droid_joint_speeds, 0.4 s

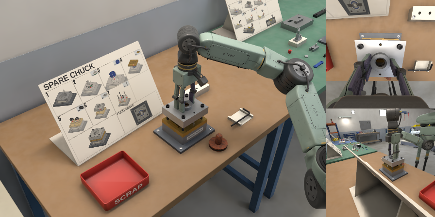R joints 40 112 -74 83 -69 108 -131, 747 50 143, 0 0 -100, 1 -100 0, 48. Torso joints 565. Base. Camera 81 730 880, 59 -51 -63, -66 -75 -1

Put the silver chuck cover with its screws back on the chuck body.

[0.02, -0.03, -0.02, 0.04, -0.02, -0.04, 0.01, 0.68, 0.000, 0.000, 0.000, 0.000]
